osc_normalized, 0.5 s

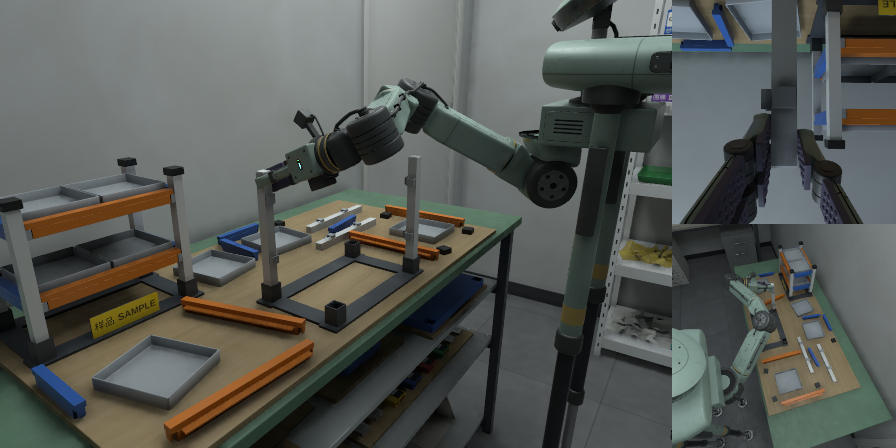R 570 541 264, 92 -1 -39, 1 100 0, 20. Base. Camera -46 1160 461, 57 -76 -31, -80 -60 -1

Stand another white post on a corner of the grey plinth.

[0.001, 0.000, -0.002, 0.000, 0.000, 0.000, 0.29, 0.000, 0.000, 0.000]
